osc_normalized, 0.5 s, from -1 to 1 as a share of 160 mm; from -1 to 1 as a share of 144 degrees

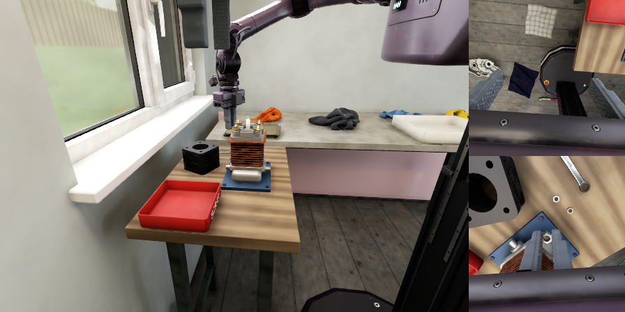R 503 -304 146, -1 0 -100, -57 -82 0, 12. L 434 226 399, 0 0 -100, 0 -100 0, 110. Base. Camera 369 512 383, 14 -91 -40, -99 -14 -2

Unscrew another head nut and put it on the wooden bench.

[0.235, -0.163, -0.551, -0.001, -0.002, -0.317, 1.00, 0.000, -0.003, 0.001, 0.000, 0.000, 0.000, -1.00, 0.000, 0.000, 0.000]
